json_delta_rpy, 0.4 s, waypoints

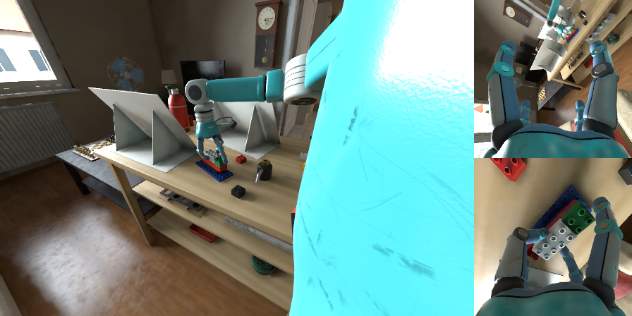R 450 -464 62, -11 -1 -99, 30 95 -4, 25, tips 0 -18 123, 76 0 122, 0 20 122, -75 0 122. L 419 311 407, 13 -96 -26, -96 -7 -26, 126, tips 0 73 123, 73 0 123, 0 -73 123, -73 0 123. Base. Head -60 30. Camera 120 -77 340, 44 -75 -50, -86 -51 0

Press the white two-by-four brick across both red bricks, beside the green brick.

{"right": {"position": {"x": -0.9, "y": 0.0, "z": -11.1}, "rotation": {"roll": 0.1, "pitch": 0.3, "yaw": 0.1}, "grip": 0.08, "thumb": {"thumb_x": 0.0, "thumb_y": 27.0, "thumb_z": -17.0}, "index": {"index_x": 0.5, "index_y": 0.0, "index_z": -0.2}, "middle": {"middle_x": 0.0, "middle_y": -34.1, "middle_z": -23.8}, "ring": {"ring_x": -0.6, "ring_y": 0.0, "ring_z": 0.2}}, "left": {"position": {"x": 1.4, "y": -1.1, "z": -0.4}, "rotation": {"roll": 0.1, "pitch": 0.1, "yaw": 0.0}}, "head": {"pan": 0.1, "tilt": 0.0}}
